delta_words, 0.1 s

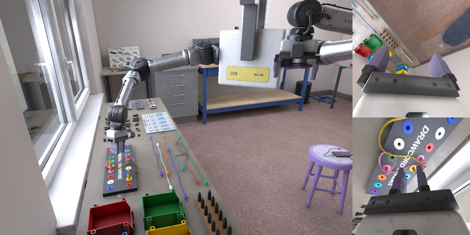R -296 528 920, -8 97 -23, -48 -24 -84, 26. L 367 152 706, 0 100 0, 87 0 -49, 94. Base. Camera 634, -1 37 93, 100 4 0

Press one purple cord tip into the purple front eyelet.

R right 5 down 1 away 2 tipnear 6 cw 5 tipright 7 L right 0 B500500500
